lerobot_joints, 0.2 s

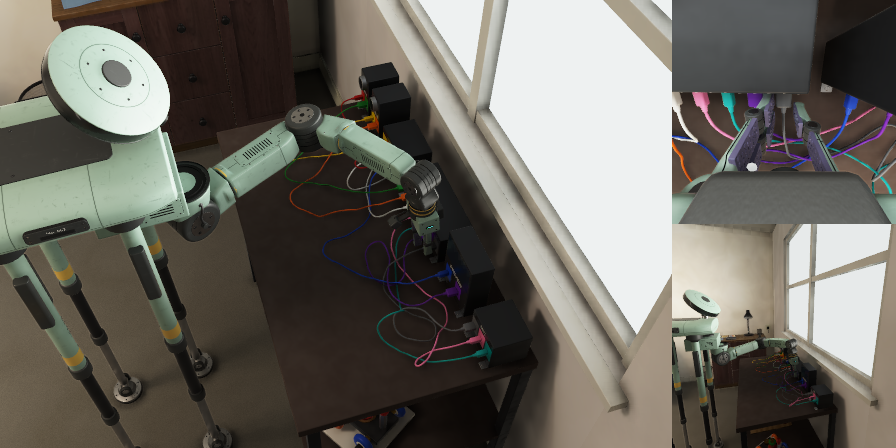R joints -26 98 81 91 88 96 116, 764 -188 67, 12 0 -99, -3 -100 0, 24. Torso joints 540. Base. Camera 239 -1173 1483, 18 61 -77, 95 -32 -3
{"j1.pos": -25.9, "j2.pos": 97.9, "j3.pos": 81.2, "j4.pos": 91.0, "j5.pos": 87.9, "j6.pos": 95.7, "j7.pos": 115.9, "grip.pos": 20, "t1.pos": 540.0, "forward.pos": 0.0, "left.pos": 0.0, "turn_left.pos": 0.0}

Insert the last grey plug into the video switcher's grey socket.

{"j1.pos": -25.9, "j2.pos": 98.3, "j3.pos": 80.8, "j4.pos": 90.9, "j5.pos": 87.5, "j6.pos": 96.1, "j7.pos": 115.9, "grip.pos": 28, "t1.pos": 540.0, "forward.pos": 0.1, "left.pos": 0.0, "turn_left.pos": 0.0}
